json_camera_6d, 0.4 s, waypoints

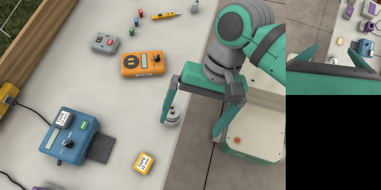R 119 74 551, -18 71 68, -97 -25 1, 128. Camera 1670, -6 -42 -90
{"arm": {"position": [0.119, 0.074, 0.551], "rotation": [-0.177, 0.658, -0.732, -0.967, -0.254, 0.005], "gripper": 0.128}}

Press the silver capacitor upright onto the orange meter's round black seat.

{"arm": {"position": [0.122, 0.043, 0.628], "rotation": [-0.484, 0.390, -0.783, -0.793, -0.573, 0.205], "gripper": 0.128}}
